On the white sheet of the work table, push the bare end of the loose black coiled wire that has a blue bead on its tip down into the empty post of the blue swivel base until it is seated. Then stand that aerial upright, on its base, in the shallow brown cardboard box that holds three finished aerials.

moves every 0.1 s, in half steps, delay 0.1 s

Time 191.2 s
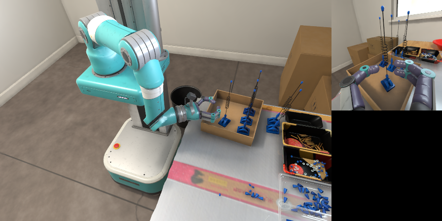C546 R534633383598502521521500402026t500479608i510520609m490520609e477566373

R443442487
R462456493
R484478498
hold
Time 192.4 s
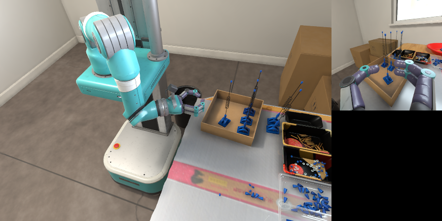C546 R521621380598502522522500402026t500479608i510520609m490520609e465554369

hold
hold
hold
hold
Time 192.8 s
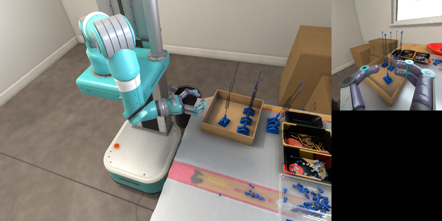C546 R521621380598502522522500402026t500479608i510520609m490520609e465554369

done
